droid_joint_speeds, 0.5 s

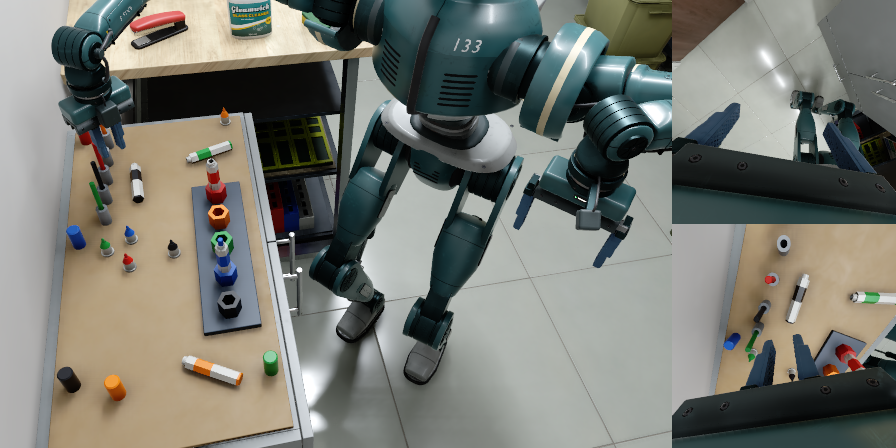R joints 110 70 -113 87 -82 86 116, 463 -450 162, 0 1 -100, -98 18 1, 25. L joints -2 110 23 130 -61 92 -135, 298 320 276, 0 0 -100, 0 -100 0, 110. Torso joints 376. Base. Camera 938 322 939, -55 -33 -77, -55 83 4

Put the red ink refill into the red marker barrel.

[-0.09, 0.13, 0.02, -0.31, -0.04, -0.04, -0.23, 0.78, 0.00, 0.00, 0.00, 0.00, 0.00, 0.00, 0.00, 0.00, 0.000, 0.000, 0.000, 0.000]
